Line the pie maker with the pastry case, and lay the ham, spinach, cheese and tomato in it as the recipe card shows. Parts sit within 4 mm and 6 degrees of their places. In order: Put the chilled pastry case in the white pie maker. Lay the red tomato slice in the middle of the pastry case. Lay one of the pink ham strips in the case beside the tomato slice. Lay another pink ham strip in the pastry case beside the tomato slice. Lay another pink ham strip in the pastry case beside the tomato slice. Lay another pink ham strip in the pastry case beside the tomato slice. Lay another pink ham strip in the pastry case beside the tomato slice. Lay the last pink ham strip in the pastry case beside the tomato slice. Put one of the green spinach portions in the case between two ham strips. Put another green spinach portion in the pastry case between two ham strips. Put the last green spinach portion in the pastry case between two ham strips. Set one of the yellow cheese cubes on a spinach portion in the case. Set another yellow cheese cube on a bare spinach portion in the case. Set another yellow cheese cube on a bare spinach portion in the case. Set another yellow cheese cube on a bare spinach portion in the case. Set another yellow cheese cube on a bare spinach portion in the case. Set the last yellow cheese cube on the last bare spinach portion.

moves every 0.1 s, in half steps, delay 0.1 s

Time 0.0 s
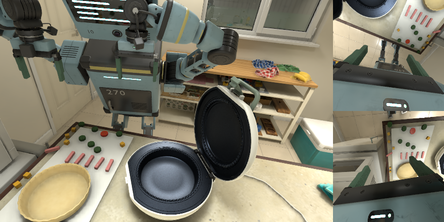C533 R401573399500600501600500497110e339535441 L481568402500600499400500503110e553539413

hold
B500501501
B499505502
B499510504
B498515506
B497519508
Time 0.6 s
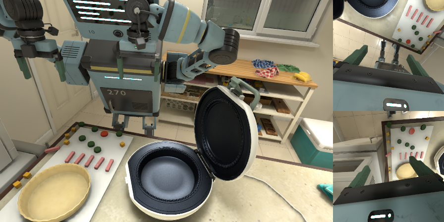C533 R403573398500600501600500498110e342535441 L483568402500600499400500502110e556538413

B496523509
B496527511
B496530513
B495533514
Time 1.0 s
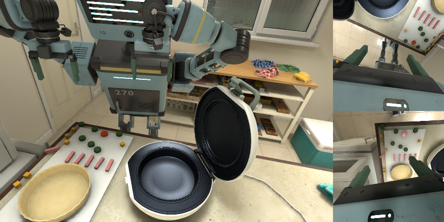C533 R415573398500600501600500500110e353535439 L495568404500600499400500499110e567538417

B495535514
B495536515
B494537515
B494537516
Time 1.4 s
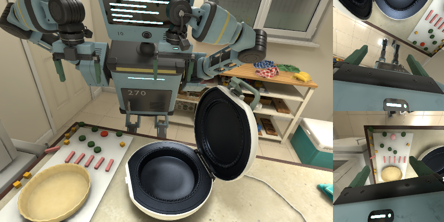C533 R434573398500600501600500505110e370535436 L514568408500600499400500495110e585539424

B494537515
B495536515
B495534514
B495531513
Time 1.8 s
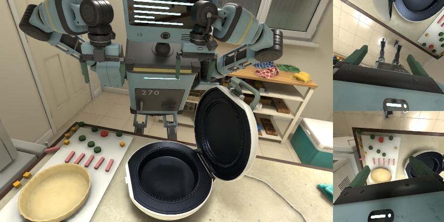C533 R455573400499600501600500509110e389535434 L534568413500600499400500491110e604539432

B496529512
B496525511
B497521509
B498517507
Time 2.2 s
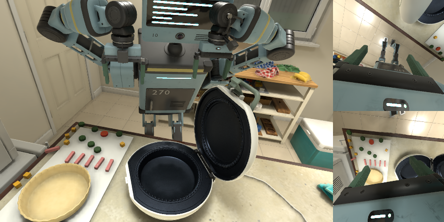C533 R471573401499600501599501513110e404535434 L550568417500600499401500487110e619539439

B498513505
B499508503
hold
hold
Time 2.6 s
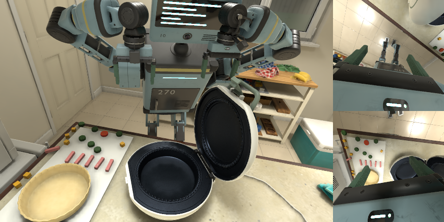C533 R479573402499600501599501515110e410535433 L557568420500600499401500485110e626539443

hold
R480510489501502499460
R463518478500506497460
R442528462500510494460
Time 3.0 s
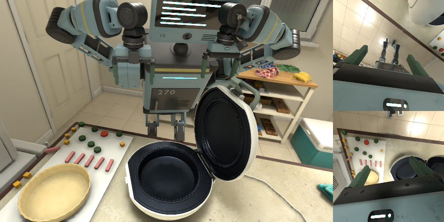C533 R477574401500600501599500514104e409536433 L556568419500600499401500485110e626538443

R427536454500514492460
R420540450501520490460
R420540450500522489463
R420540447498522487500
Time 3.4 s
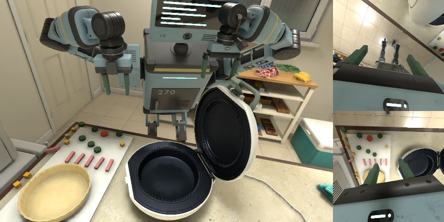C533 R462581392506600501600494503047e399546436 L556568419500600499401500485110e626539443

R420540447497522489500
R419540449497524489500
R419540449497524489500e472550512
R420540447497522489500e476546510
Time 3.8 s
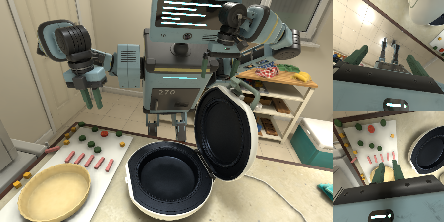C533 R445590381515599498598485487024e390557440 L556568419500600499401500485110e626539443

R420540447497522489500e482538510
R420542447497522489500e486532509
R422544446496522490500e489530506
R424546446494522489500
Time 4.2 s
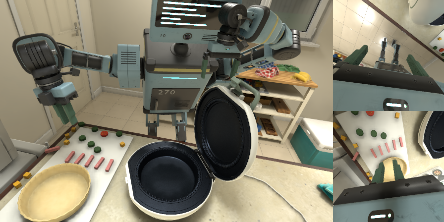C533 R428599369523597494592476471024e386566442 L556569419500600499401500485110e626539443

R427552446494524489500
R432558444494522492500
R439562445494518492500
R453568451496514493500
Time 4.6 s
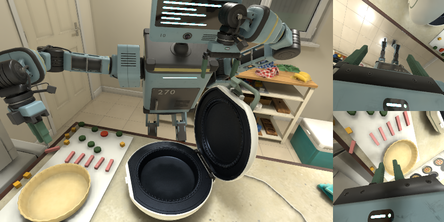C533 R412610358529595486584467457024e385570441 L556568419500600499401500485110e626538443

R467572456496510496500
R488564469
R505548483
R510526493
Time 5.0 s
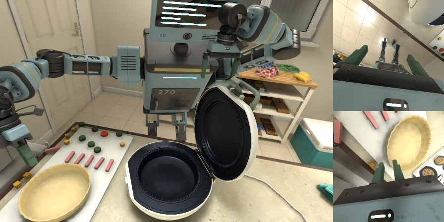C533 R404625349532593481579463452024e387573436 L556568419500600499401500485110e626538443

hold
R500500500
hold
R500502500
R507514501
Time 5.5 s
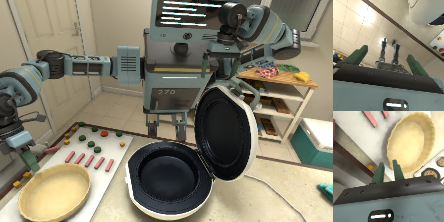C533 R405629348532593481579463452024e388574435 L556568419500600499401500485110e626538443

R511528503
R513536498
R511536494
R511530494
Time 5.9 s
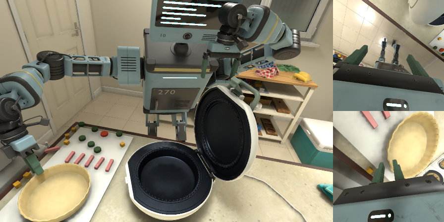C533 R407634348532593481579463452024e388575435 L556568419500600499401500485110e626538443

R510524496
R506516497
R503508497
hold
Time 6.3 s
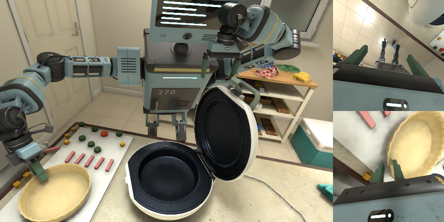C533 R409639347532593481579463452024e388576433 L556568419500600499401500485110e626538443

hold
R500500500500502500484
hold
R499500501500500500500
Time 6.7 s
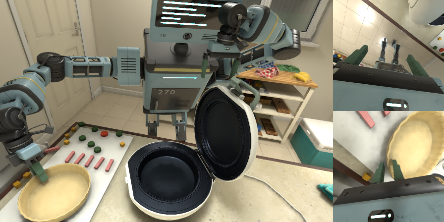C533 R409639347531593481579463451016e389576433 L556568419500600499401500485110e626538443

hold
R500498500
R500484500
R503466500
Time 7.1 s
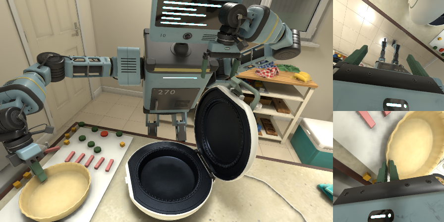C533 R409639347531593481579464451008e388576433 L556568419500600499401500485110e626538443

R506442500e497492509
R511426503
R528420505
R550422507
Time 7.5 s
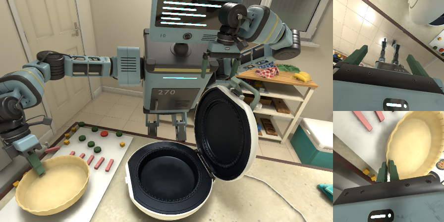C533 R410629347531593481579464451008e388573434 L556568419500600499401500485110e626539443

R569436512
R584450515
R591466516
R595476515
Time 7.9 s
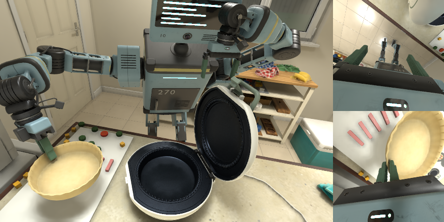C533 R424615349531593481579464451008e389568435 L556568419500600499401500485110e626538443

R596486516e514484486
R596490516e515490481
R598496517e520484480
R599498516
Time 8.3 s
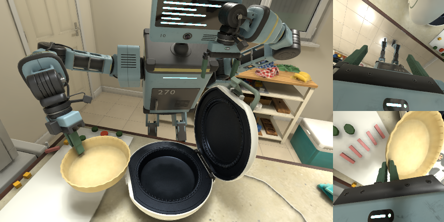C533 R445611353530593481579464451008e393564432 L556568419500600499401500485110e626538443

R599498516
R598498517
R596498516
R596498516
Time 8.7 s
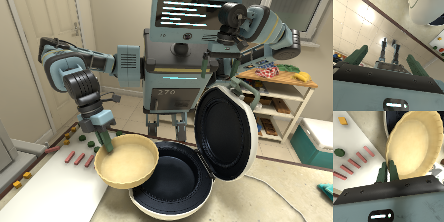C533 R466611356530593481579464451008e400558426 L556568419500600499401500485110e626539443

R591500516500498497500e542482468
R584500515e539486471
R565500511
R548498508
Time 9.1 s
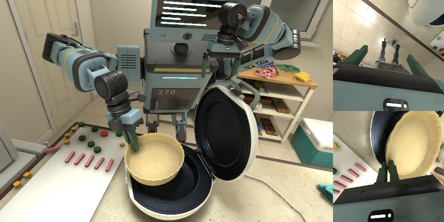C533 R487611360531593481580464451008e412551418 L556568419500600499401500485110e626538443

R524498504
R507498501
hold
hold
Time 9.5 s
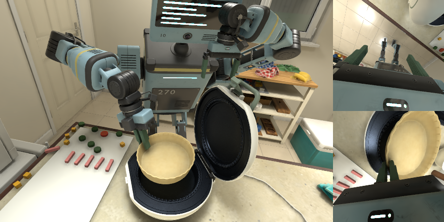C533 R492611361531593481580464451008e414550417 L557568419500600499401500485110e626538443

R497510503503502500500
R496520507506506503500
R496530507507506507500
R497534506507504507500
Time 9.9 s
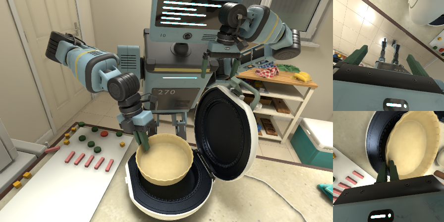C533 R491614362529594483579467448008e415551416 L556568419500600499401500485110e626538443

R501536501
R506530497
R506522497
R506514497
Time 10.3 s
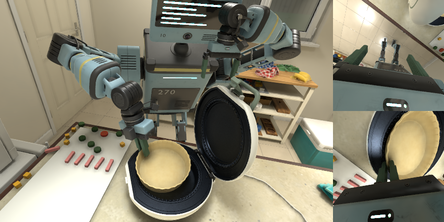C533 R492621362526596486579471446008e417552414 L556568419500600499401500485110e626538443

R504508499
R501504499500502500504
R500502500
R500500500500500500507
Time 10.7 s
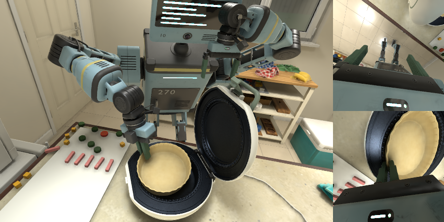C533 R492623361526596486579471446012e418552413 L556568419500600499401500485110e626538443

hold
R499500501500500500508
R499498501
R499498501
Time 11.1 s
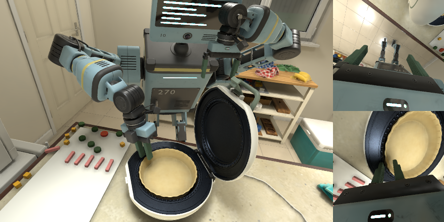C533 R493623361525596485579471446027e418552413 L557568419500600499401500485110e626538443

hold
hold
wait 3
R501498499
hold
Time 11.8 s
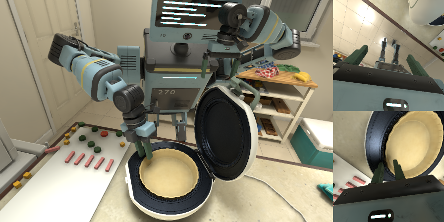C533 R492623361525596485579471446027e418552413 L556568419500600499401500485110e626538443

hold
hold
R497474503501500501500
R490452510503498503500
R466456531503498506500e469490529
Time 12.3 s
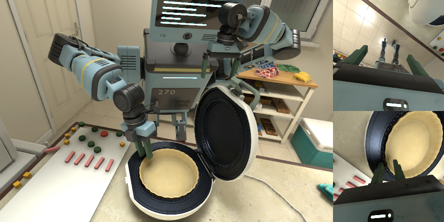C533 R492621361525596486579471446027e418551413 L556568419500600499401500485110e626538443

R440478556503500508500
R426492567504500510500
R423498570507498510521
R422502572507498510500
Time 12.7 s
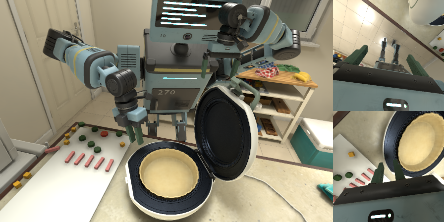C533 R481614371520597488581477446027e408550422 L556568419500600499401500485110e626539443

R420502573506498511500
R420502573506498511500
R420500573507498510500
R422500572507498510500e443556561
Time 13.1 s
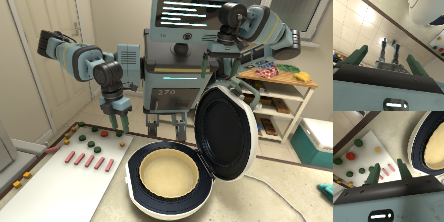C533 R465614387513599492583485446048e394555435 L556568419500600499401500485110e626539443

R422506572507498513500e447570557
R426522567507498513500e455574554
R434540559506498511500
R455564540506500508500
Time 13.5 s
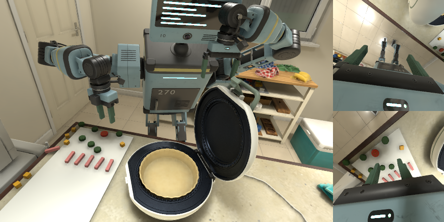C533 R448616402506600497585493447048e383569448 L556568419500600499401500485110e626539443

R475580523504500507500
R490574510503500506500
R496552504
R499526501
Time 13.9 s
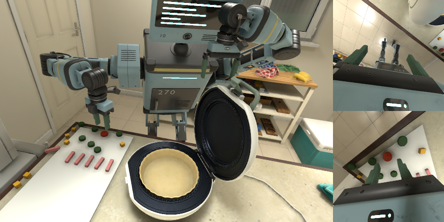C533 R442631408501600500585499448048e379581453 L556568419500600499401500485110e626539443

R500508500
hold
hold
R500516503
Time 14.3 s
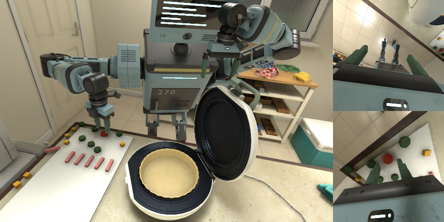C533 R441634408500600500585499447048e379582453 L556568419500600499401500485110e626539443

R501532504
R501534504
R501524501
R500514500
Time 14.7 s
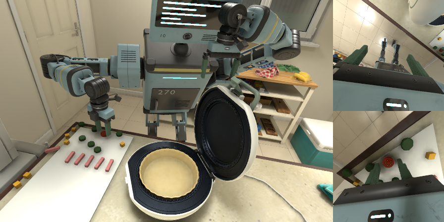C533 R442639409500600500585500447048e379583454 L556568419500600499401500485110e626539443

R500508500
R500504500
hold
R500500500500500500497
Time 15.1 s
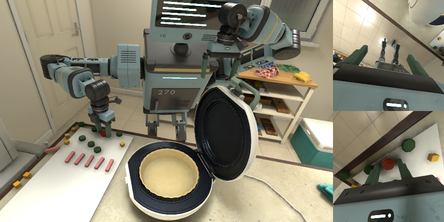C533 R442641409500600500585499447048e379583454 L556568419500600499401500485110e626539443

hold
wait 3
R500500500500500500497
hold
R500500500500500500497
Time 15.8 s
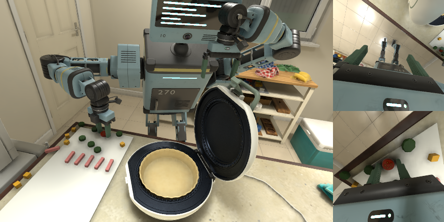C533 R442641409500600500585499447042e379583454 L556568419500600499401500485110e626539443

hold
R500500500500500500497
hold
R500500500500500500497
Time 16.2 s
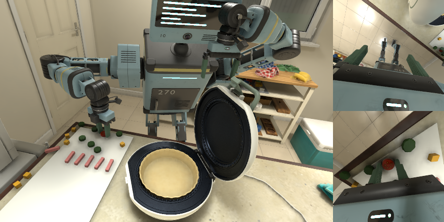C533 R442641409500600500585499447036e379583454 L556568419500600499401500485110e626539443

hold
R500500500500500500497
hold
hold
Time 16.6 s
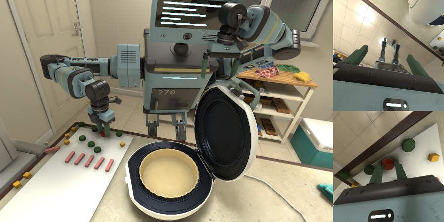C533 R442641409500600500585499447032e379583454 L556568419500600499401500485110e626539443

R500496500
R501474499
R507450493
R513454490
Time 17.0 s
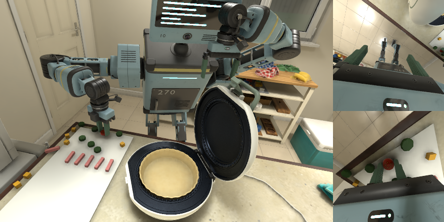C533 R442638409501600500585499447031e379583454 L556568419500600499401500485110e626539443

hold
R503496497
hold
hold
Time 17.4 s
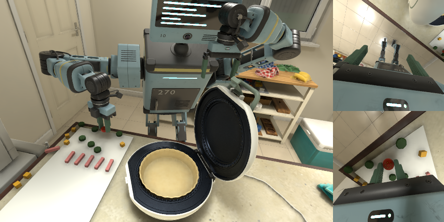C533 R443633407500600500585500447031e380578451 L556568419500600499401500485110e626539443

hold
R507476496
R517452486
R539446466
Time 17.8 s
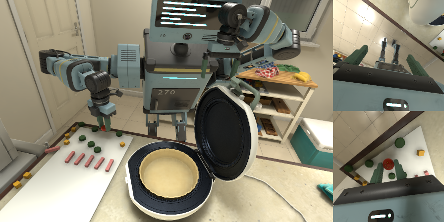C533 R444630407501600500585499447031e380577451 L556568419500600499401500485110e626539443

R564456446
R580470433
R584480428
R586488430e587446420
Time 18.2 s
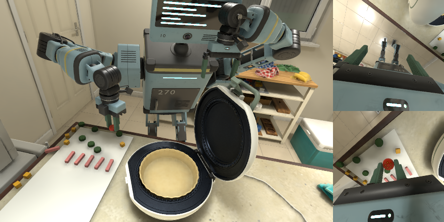C533 R458621395500600500585500447031e392557438 L557568419500600499401500485110e626539443

R586492430e587466423
R586496430
R586496427
R586498427e583512433
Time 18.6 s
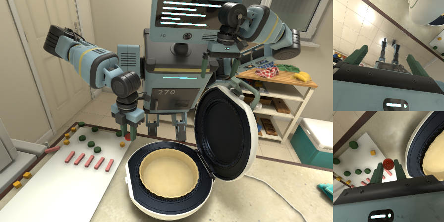C533 R477619379500600500585500447031e411547421 L556568419500600499401500485110e626538443

R581500431e570542431
R560502447500502500500e550542449
R539500463e536532466
R531500474e521544470
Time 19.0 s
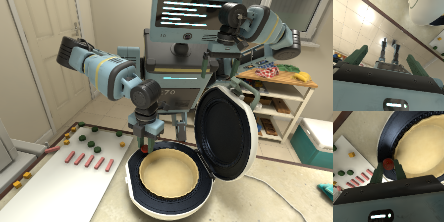C533 R492619366500600500585501447031e427552408 L556568419500600499401500485110e626538443

R529500476e512576465
R522502480e510604462
R510504487e504590473
R500500494e498544490
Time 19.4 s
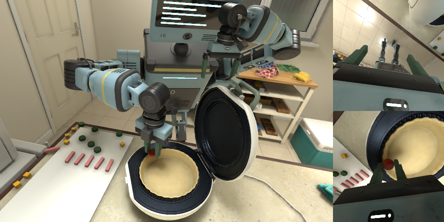C533 R498620362500600500585500447031e431572399 L557568419500600499401500485110e626539443

R499498499
R499500501500500500500
hold
hold
